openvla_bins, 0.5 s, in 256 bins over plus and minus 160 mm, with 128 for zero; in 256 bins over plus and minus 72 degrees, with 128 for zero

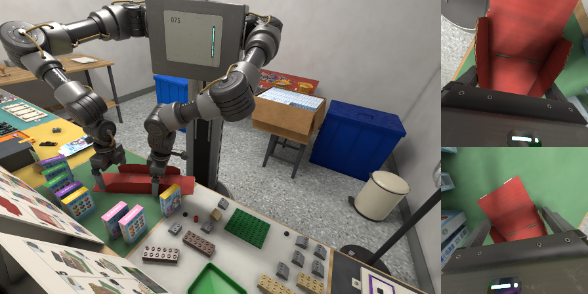R -408 110 773, -8 82 57, 24 -54 81, 110. L -241 135 788, -23 80 55, 2 57 -82, 108. Base. Camera 592, 8 -82 -57

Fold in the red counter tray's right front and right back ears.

135 139 126 130 116 120 255 128 128 128 128 128 128 240 128 128 128
